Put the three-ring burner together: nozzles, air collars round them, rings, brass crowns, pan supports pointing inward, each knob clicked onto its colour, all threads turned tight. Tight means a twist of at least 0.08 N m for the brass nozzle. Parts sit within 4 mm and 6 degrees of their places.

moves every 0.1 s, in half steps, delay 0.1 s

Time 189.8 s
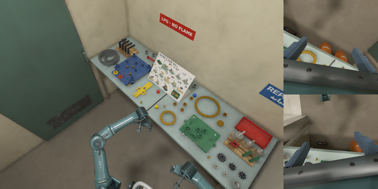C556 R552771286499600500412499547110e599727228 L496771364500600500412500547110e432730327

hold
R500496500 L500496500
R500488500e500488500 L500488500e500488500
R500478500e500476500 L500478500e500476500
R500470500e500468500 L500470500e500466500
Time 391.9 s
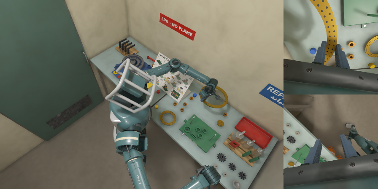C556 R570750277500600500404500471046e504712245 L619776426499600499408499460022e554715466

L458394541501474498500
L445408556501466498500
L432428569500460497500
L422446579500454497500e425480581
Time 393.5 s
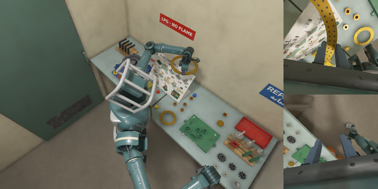C556 R570750277500600500404500471046e504712245 L577748468500600498473499404022e513712504

hold
B499500501
B493501505
B481504512
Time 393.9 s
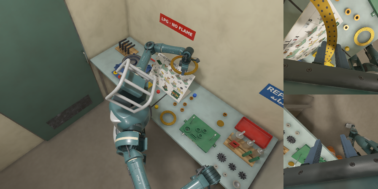C556 R570750277500600500404500471046e504712246 L577748469500600499473499404022e511712504

B468506520
L492494504 B457507527
B448508533
B442508537
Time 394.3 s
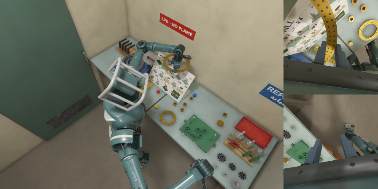C556 R561750288500600500407500464046e496712252 L555749479500600499480499402022e483712510

B439509538
B440509538
B444508536
L501496498504500501500 B451507531
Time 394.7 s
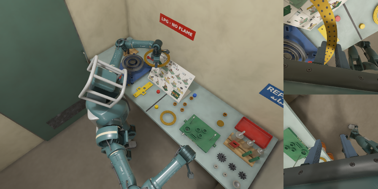C556 R544750303500600500412500453046e484712260 L515748493501600499492499400022e441712515

B460506526
B471505519
B483503511
hold
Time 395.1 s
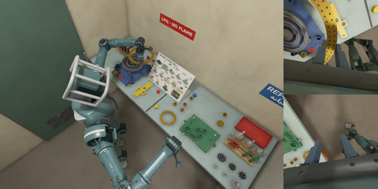C556 R532750312500600500415500447046e477712264 L490748498500600499499499400022e418712516

hold
L506522522503484500500 B500500500
L505546549503468500500
L504568574503454500500
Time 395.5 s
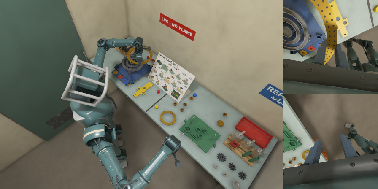C556 R533750312500600500415500447046e477712264 L491752502500600499508499400022e417714516

L509580584503446500500
L512586587504442501500
L511584588506442499500
L507580586506446499500
